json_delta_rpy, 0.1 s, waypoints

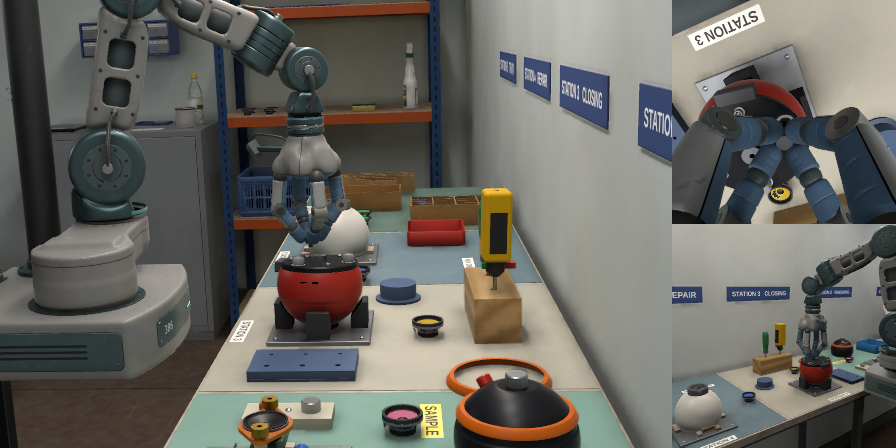R 342 266 152, 0 -1 -100, 91 41 0, 12, tips 0 -15 157, 15 0 157, 0 16 157, -16 0 157. Base. Camera 505 -1195 467, -8 98 -20, 100 7 -4

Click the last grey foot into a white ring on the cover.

{"arm": {"position": {"x": 0.5, "y": 1.3, "z": -10.0}, "rotation": {"roll": 0.5, "pitch": -0.2, "yaw": -0.2}, "grip": 0.00, "thumb": {"thumb_x": 0.0, "thumb_y": 6.4, "thumb_z": -3.1}, "index": {"index_x": -11.1, "index_y": 0.0, "index_z": -5.9}, "middle": {"middle_x": 0.0, "middle_y": -10.7, "middle_z": -5.2}, "ring": {"ring_x": 11.0, "ring_y": 0.0, "ring_z": -5.8}}, "base": {"forward": -0.1, "left": 0.0, "turn_left": 0.0}}
